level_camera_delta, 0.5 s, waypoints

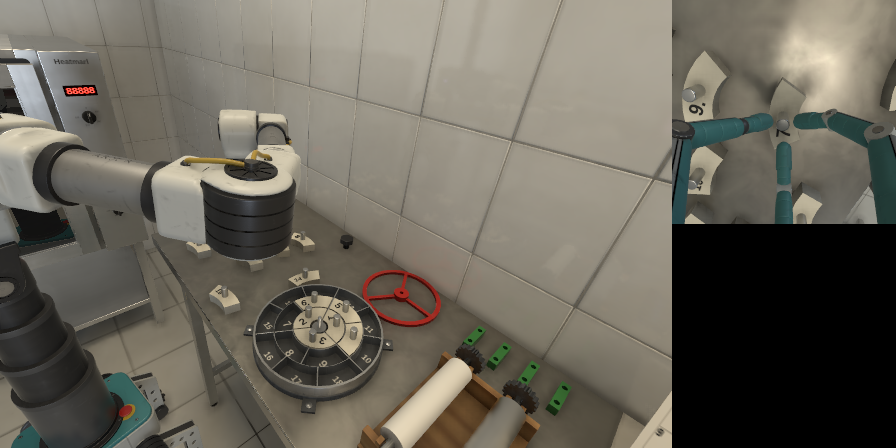R -191 480 677, 0 100 0, -83 0 -56, 23, tips 0 -19 199, 15 8 200, -16 9 199. Base. Camera 543, 4 51 86, 100 -7 0

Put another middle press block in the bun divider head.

R500522500500500500483t500508500i490494499m508496500 B500500500
